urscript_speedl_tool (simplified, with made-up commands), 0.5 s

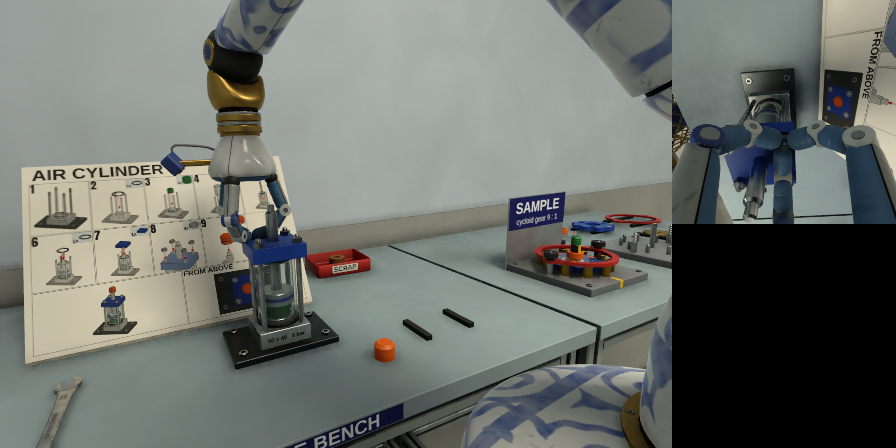R -131 126 529, 0 100 0, 16 0 99, 8, tips 0 -11 131, 10 7 131, -11 5 131. Base. Camera 1126, -1 20 98, 100 4 0

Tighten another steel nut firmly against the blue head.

speedl(in_tool([0.002, -0.001, -0.004, 0.00, 0.00, 0.16]), a=5)
rq_move(239)
set_thumb([0.000, -0.024, 0.016])
set_index([0.031, 0.022, 0.025])
set_middle([-0.035, 0.018, 0.027])
set_base([0.000, 0.000, 0.000])
